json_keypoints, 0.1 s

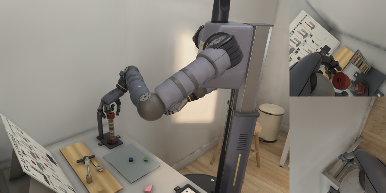R 272 -201 95, 94 32 11, 20 -25 -95, 96, tips 15 -12 123, 21 106 124, 4 106 125, -13 107 122, -28 104 102. L 531 116 166, 0 0 -100, -90 -43 0, 48, tips 15 -15 124, 24 -78 125, 6 -78 125, -10 -41 66, -21 -39 59. Base. Camera 279 1027 638, 9 -92 -38, -100 -10 0
{"right": {"points": [159.3, -239.4, 81.7, 260.8, -187.1, 150.4, 283.8, -215.7, 40.4], "thumb": [15.0, -12.0, 123.1], "index": [21.1, 105.7, 124.2], "middle": [4.0, 106.3, 125.3], "ring": [-12.5, 106.7, 121.6], "little": [-28.1, 104.4, 102.2]}, "left": {"points": [530.3, 116.4, 286.1, 500.2, 101.7, 165.9, 561.5, 131.1, 166.2], "thumb": [14.6, -14.9, 124.4], "index": [23.9, -77.8, 125.1], "middle": [6.1, -78.0, 125.2], "ring": [-9.9, -40.7, 65.6], "little": [-21.1, -39.3, 59.5]}, "base": [0.0, 0.0, 0.000]}

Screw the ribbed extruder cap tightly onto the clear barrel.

{"right": {"points": [159.1, -239.3, 81.7, 260.6, -187.0, 150.5, 283.7, -215.7, 40.5], "thumb": [14.9, -12.0, 123.1]}, "left": {"points": [530.2, 117.0, 286.0, 504.3, 104.4, 166.0, 557.1, 129.6, 166.1], "thumb": [14.6, -19.7, 124.3], "index": [23.9, -72.9, 125.1], "middle": [6.1, -73.2, 125.2], "ring": [-9.9, -40.4, 65.1], "little": [-21.7, -39.3, 58.9]}, "base": [-0.3, 0.0, 0.000]}
